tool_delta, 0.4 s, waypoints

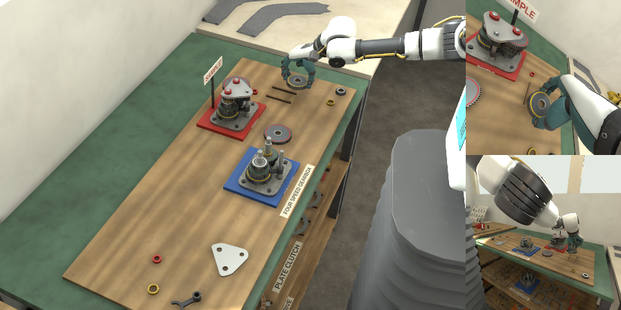R 199 978 1306, 0 100 1, -79 -1 61, 58, tips 15 11 125, 24 84 125, 6 84 125, -10 43 56, -22 42 51. Camera 1074, 0 70 71, 100 -1 0

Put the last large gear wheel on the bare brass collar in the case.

R637454448499501470486t501518498i499492500m500491498r500500500l501500500
